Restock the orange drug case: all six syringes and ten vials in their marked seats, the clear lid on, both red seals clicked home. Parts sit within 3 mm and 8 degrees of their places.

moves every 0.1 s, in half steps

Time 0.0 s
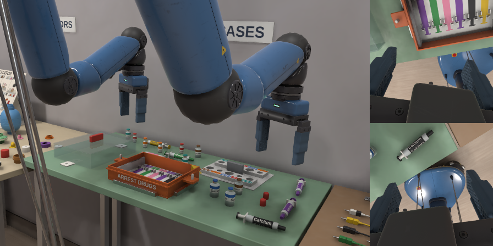C514 R555564440500600500558500418094e508520377 L462564516500600500558500418094e428530448

hold
B501502501
B505506504
B509511507
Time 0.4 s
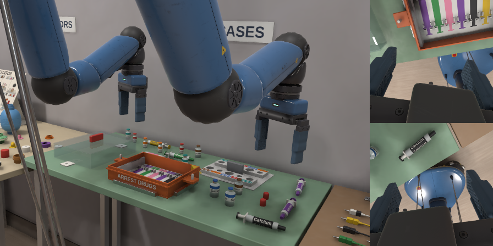C514 R555564442500600500558500419094e508520378 L461564518500600500558500419094e428530449

B514517511
B518523514
B522528517
B524531519
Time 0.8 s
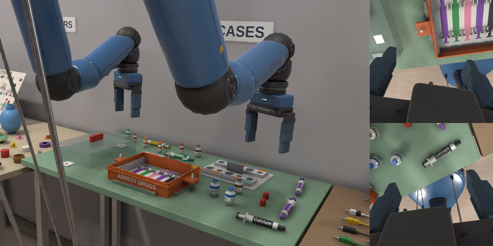C514 R552564459500600500562500421094e508520394 L456564531500600500561500421094e425530461

B527534522
B529538524
B531540525
B532542526
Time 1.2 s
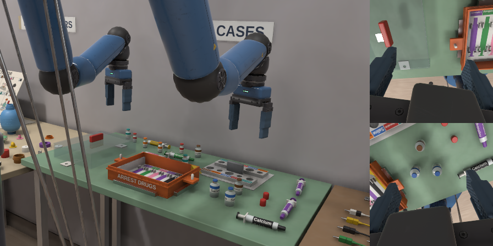C514 R545564493500600500568500427094e507520421 L443564556500600500568500426094e419530482

B532542526
B532542526
B532542526
B531540526
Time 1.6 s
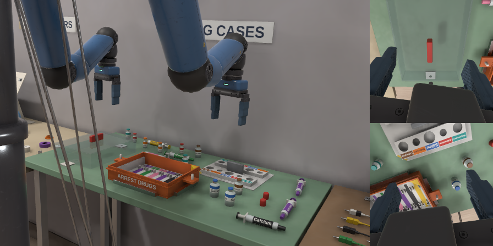C514 R535564526500600500574500432094e503520451 L428564581500600500574500432094e410530505

B529537524
B527534522
B524531519
B520526516
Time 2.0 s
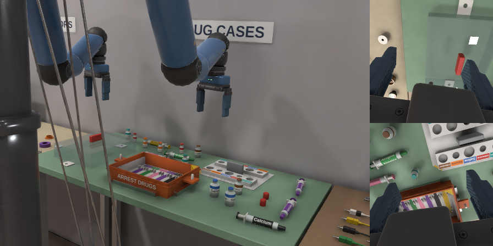C514 R525565552500600500578500437094e498520475 L415565599500600499578499437094e402530523

B517521513
B513517511
B509511508
B504505504
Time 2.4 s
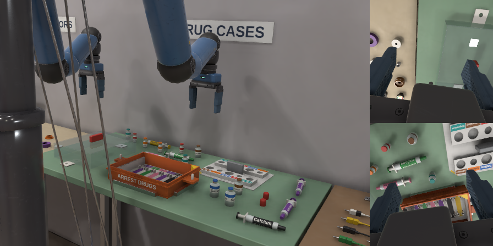C514 R520565563500600500580500440094e495520487 L408565607500600499580499440094e397530531

hold
R502498494 L502496494
hold
hold
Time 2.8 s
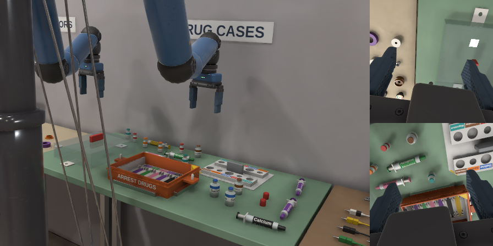C514 R520564562500600500580500440094e495520488 L408564606500600500580500440094e397530531

hold
R499500502500500500460 L499502502500500500460
R509500493500500500460 L508500496503506499460
R524500481500498500460 L522498486504514499460
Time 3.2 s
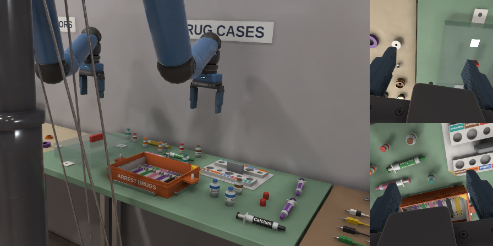C514 R521564562500600500580500440094e495520487 L409565606501600500579500438094e397531531

R546498465500496500500 L543496473504524499500
R566498451500494500460 L560498462504536499500
R580500439500492500463 L573500453504546499460
R589502433500490500500 L583500449502552501472
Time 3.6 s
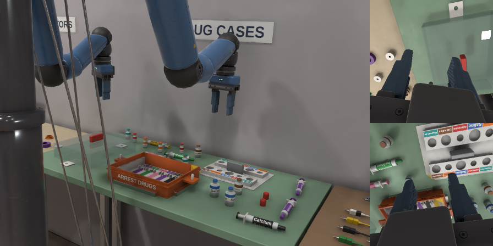C514 R537564550500600500583500444039e499522482 L424564597501600504555503417045e398532524

R594504431500490500500 L586504447500554500500
R594508431498492499500 L584510447497554501500
R594516431499492497500 L584518447495554502500
R594524431501492498500 L585526445493552502500
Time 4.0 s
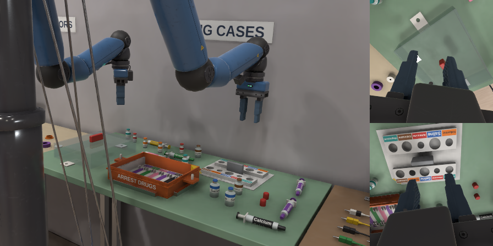C514 R559567535500600500587500450038e506523476 L443567586500600501516501401038e401532521

R593536428500492500500 L584534447496552501500
R594542431500490500500 L586542447498554499500
R594542431499490497500 L586544447500554500500
R591540432499492497500 L584542447500552500500
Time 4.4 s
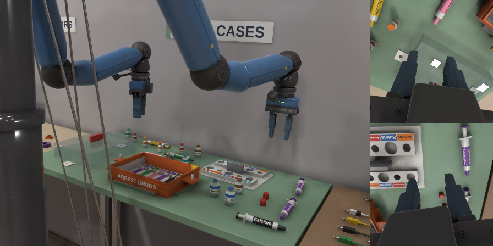C514 R580577519500600500590500457038e515521471 L462577574499600500475500403038e405532519

R583534438500492500500 L576534452501548498500
R571526448500494500500 L564526461501542498500
R550516465499496497500 L546518471499528497500
R529508478499496497500 L527512484498516499500
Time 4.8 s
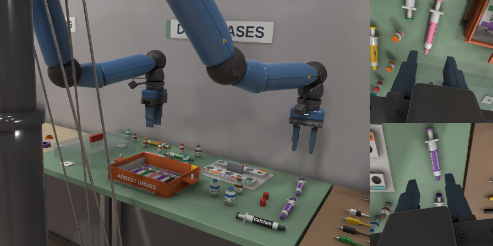C514 R594582509500600500592500461038e525517469 L475582566500600500450500414038e410531519

R511502491 L511504493500508500500
R503500499
hold
hold
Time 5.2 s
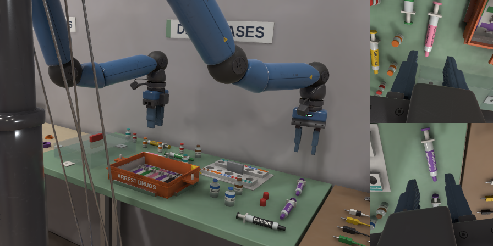C514 R595582509500600500592500461038e526516469 L476582566500600500448500415038e411531519

hold
hold
hold
R499500497
hold
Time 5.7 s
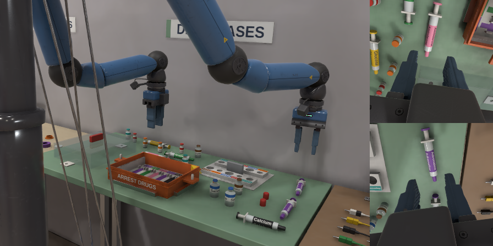C514 R595582508500600500592500461038e526516469 L476582566500600500448500415038e411531519

hold
hold
R500504500 L500504500
R500516500e500518500 L500518500e500518500
R500532500e500536500 L500534500e500536500
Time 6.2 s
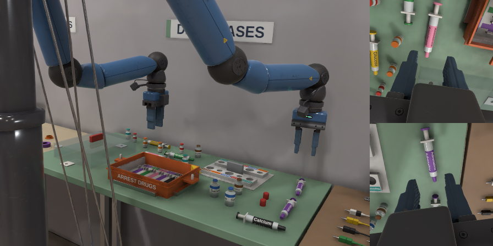C514 R595583508500600500592500461038e526517469 L476583566500600500448500415038e411532519

R500544500e500544500 L500544500e498544499
R500550500e500542500 L500548500e498542499
R500548500e500540500 L500548500e498542499
R500538500e500540500 L500540500e500540500
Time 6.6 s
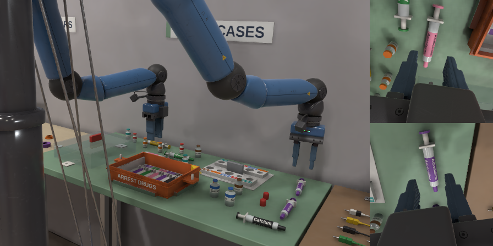C514 R595594508500600499592500461038e526527469 L476594566500600500448500415038e411542519

R500526500e498540499 L500526500e500540500
R500512500e498526499 L500510500e500524500
hold
hold
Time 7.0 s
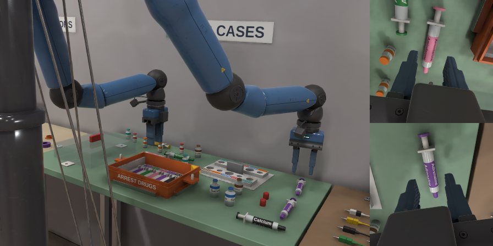C514 R595598508500600500592500461038e526532469 L476598566500600500448500415038e411548519

hold
hold
L500518500500502500500
L499536502
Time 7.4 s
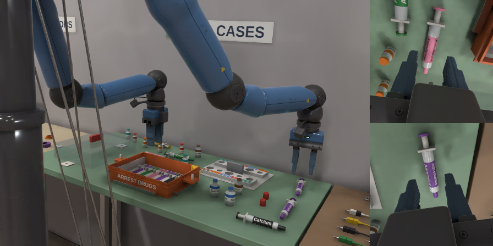C514 R595599508500600500592500461038e526532469 L476600566500600500447500415038e411547519

L499548502498502499500
L499552502
L499540502
L500526500503500499473
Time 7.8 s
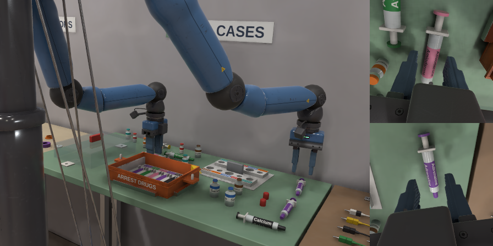C514 R595599508500600500592500461038e526532469 L476611566500600499446499416038e411547520

hold
L499502497
L500500500
hold
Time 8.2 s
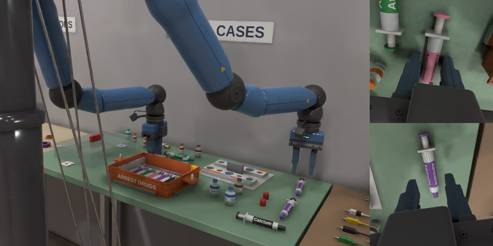C514 R595599508500600500592500461038e526532469 L476612566500600500447500416023e411547519

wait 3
L500500500500500500494
hold
L500496500
L499484497500502500500
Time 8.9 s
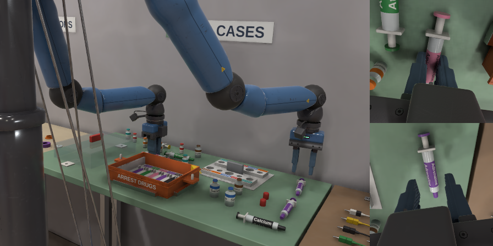C514 R595599508500600500592500461038e526532469 L476612566500600500447500416017e411547519

L500470494500506500500
L500448481500518500500
L500434464500532500500
L501446443499550502500
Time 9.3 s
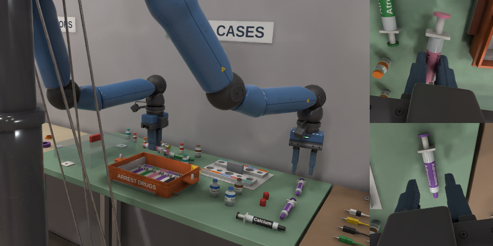C514 R595599508500600499592500461038e526532469 L476601562501600500435501424017e409548517

L500466428499566502500
L501484418500576500500
L502496414498578499500
L502500414497578501500
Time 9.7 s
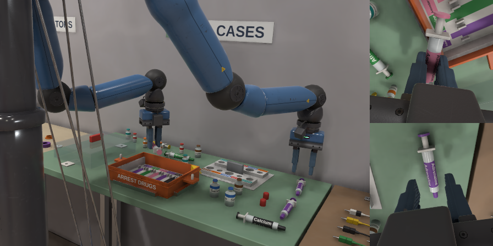C514 R595599508500600500592500461038e526532469 L477597544500600500405500470017e404549512

L502500416500580500500
L502502416500578500500
L502506420498574499500
L502520433498562499500
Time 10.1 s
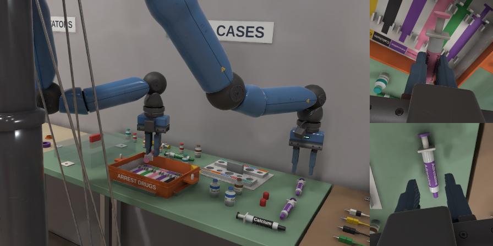C514 R595599508500600500592500461038e526532469 L478597526500600500404500529017e400550508

L501536449500548500500
L500538470500528500500
L500528487498512499500
L499514496
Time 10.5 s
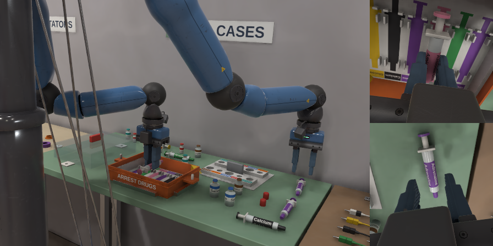C514 R595599508500600500592500461038e526532469 L478605518500600500415500552017e399550507

L501504498500502500500
L500500500
hold
hold
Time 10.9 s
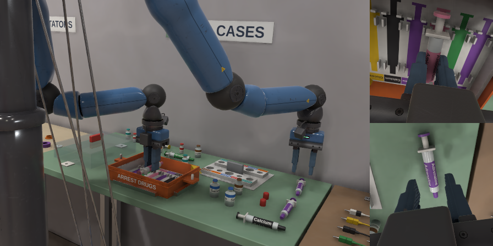C514 R595599508500600500592500461038e526532469 L478605518500600500415500553017e399550507

R499498497
R497502497502502501500 L497500501
R496518494 L495504502500502500500
R498534495 L495508502
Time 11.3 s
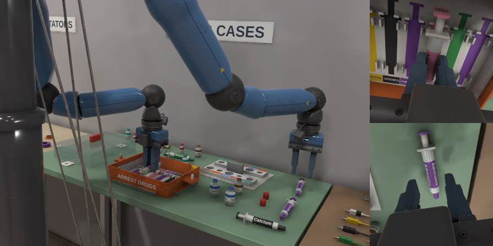C514 R594601507500600500592500460038e525533468 L477606518500600500416500553017e398550507

R499546497 L497516501
R498550499 L498524499
R498542499 L500522500
R500526500500502500473 L500516500500500500510
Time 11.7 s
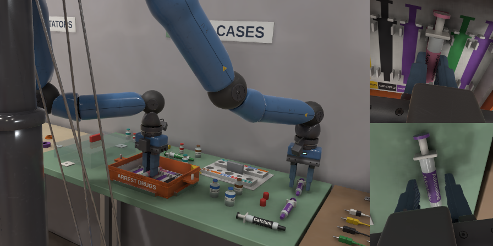C514 R594611507499600500592501460038e527532469 L477611518500600500416500553017e398550507

R500510500 L501508498500500500505
R500502500501500498500
hold
hold
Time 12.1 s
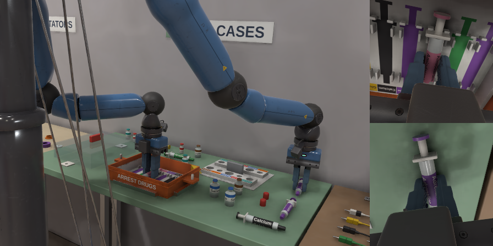C514 R594612507500600500592500460017e527531469 L477611518500600500416500554022e398550507

hold
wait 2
R500496500 L499498502
R498484499500498500500 L499486502
R494470500500494500500 L502470505500496500516
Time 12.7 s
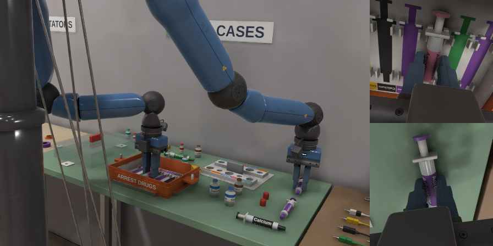C514 R594611507500600500592500460017e526532468 L477610519500600500415500553022e398550507

R476448502500482500500 L506450513500486500500
R454434503500466500500 L510438520500478500500
R430446505500446500500 L514452532500468500500
R409466506499430502500 L518474540500460500500
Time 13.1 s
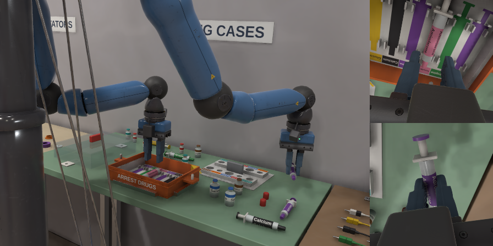C514 R584599508501600501599499485017e516539465 L479599523500600500408500539038e401550508

R398484507497420501500 L521490543500458500500
R393496509499416502500 L523498544500458500500
R391502509499416502500 L523500544500456500500
R391502509500416500500 L523500544500456500500
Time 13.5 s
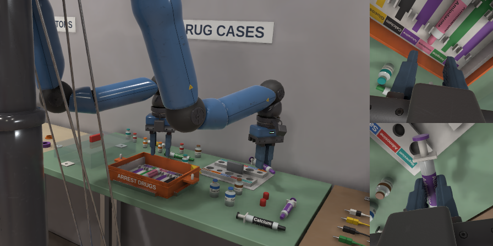C514 R561597509500600500589500546017e500546459 L484598533500600499400500506038e408549511

R392500507500416500500 L521500543500456500500
R394500508500416500500 L521498543502456501500
R391502509499416502500 L523498544502456501500
R393502509499416502500 L523500544500458500500
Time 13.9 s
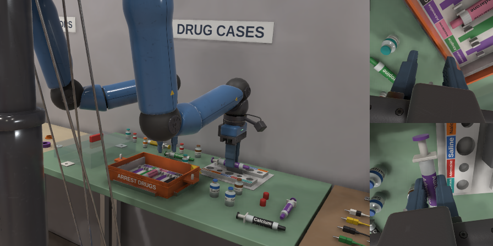C514 R537597511501600500542500591017e486550450 L489598543500600500404500472038e415547515

R394500508501416503500 L522500546500456500500
R394500508501416503500 L523498544500456500500
R393500509500416500500 L521498543501458498500
R393500509500416500500 L521500543501456498500
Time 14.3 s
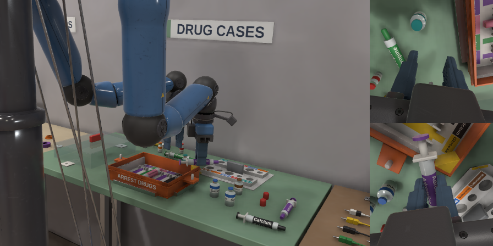C514 R513597512501600500478500598017e479550441 L494598553500600499419500442038e421545520

R393502509499416502500 L523500544500456500500
R397506509499420502500 L521498543500458500500
R411522507501430503500 L520500539500462500500
R428538507501444503500 L516502533500468500500
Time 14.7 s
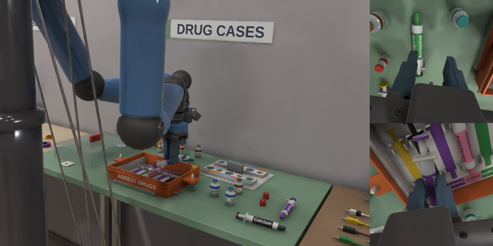C514 R491599514501600500426500568017e478550435 L498598563500600499442499418038e428541525

R452538504499464502500 L511502523502476501500
R473530503500480500500 L508504513502486501500
R489516502 L502504505500494500500
hold
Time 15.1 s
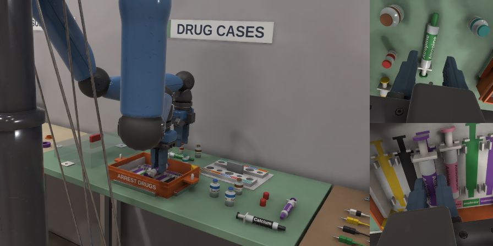C514 R484605514500600500415500552017e478550434 L500599566500600500453500412038e430539527

hold
hold
R500500500
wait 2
L501498498
hold
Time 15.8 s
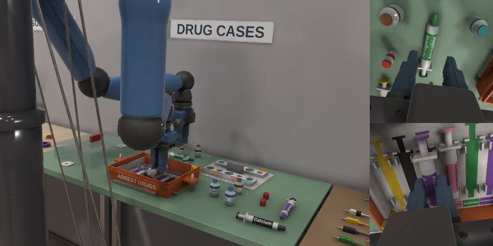C514 R484605514500600500415500553017e478550434 L500599566500600500453500412038e430539527

hold
L500500500
R500500500 L500502500
R500504500499500502500 L499516504
R502510501 L500534506500502500500
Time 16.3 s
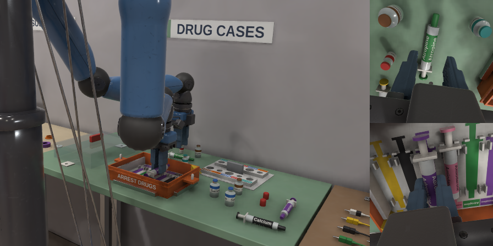C514 R484606514500600500415500553017e478550434 L500600566500600500453500412038e430539527

R502516501 L501548504
R500522500 L501552503
R500520500 L499540502
R501516498500500500510 L498524499501500498473
